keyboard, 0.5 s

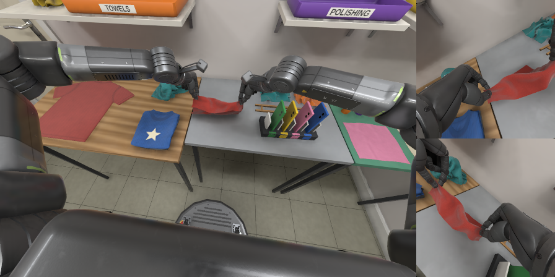R 133 405 441, -21 98 2, -19 -6 98, 0, tips 14 38 125, 17 51 125, 6 45 63, -10 43 56, -22 42 51. L -54 402 467, 21 98 -3, -13 0 -99, 0, tips 16 -39 123, 17 -54 124, 7 -45 63, -10 -43 56, -22 -42 51. Base. Head 8 54. Camera 556, -1 85 53, 100 1 0

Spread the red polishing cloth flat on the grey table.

R> d18 r51 s2 k1 e4 L> d13 r49 s1
